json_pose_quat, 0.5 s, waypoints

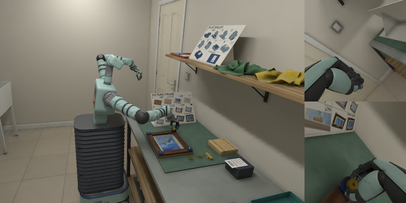R 548 -310 895, -1 0 -100, 99 14 -1, 20, tips 12 23 104, 20 55 105, 5 56 105. L 411 362 1155, 1 0 -100, -100 3 -1, 0, tips 12 -36 104, 20 -41 105, 6 -43 105. Base. Camera -103 -1666 1635, 30 90 -33, 95 -30 5
{"right": {"position": [0.548, -0.310, 0.895], "rotation": [0.005, -0.655, -0.755, 0.003], "gripper": 0.020, "thumb": [0.012, 0.023, 0.104], "index": [0.020, 0.055, 0.105], "middle": [0.005, 0.056, 0.105]}, "left": {"position": [0.411, 0.362, 1.155], "rotation": [0.002, -0.696, 0.718, -0.003], "gripper": 0.000, "thumb": [0.012, -0.036, 0.104], "index": [0.020, -0.041, 0.105], "middle": [0.006, -0.043, 0.105]}, "base": [0.000, 0.000, 0.000]}

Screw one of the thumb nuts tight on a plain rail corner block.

{"right": {"position": [0.549, -0.312, 0.896], "rotation": [0.001, -0.938, -0.347, -0.001], "gripper": 0.004, "thumb": [0.013, 0.032, 0.102], "index": [0.019, 0.050, 0.104], "middle": [0.005, 0.051, 0.103]}, "left": {"thumb": [0.012, -0.039, 0.103], "index": [0.019, -0.040, 0.105], "middle": [0.006, -0.041, 0.104]}}
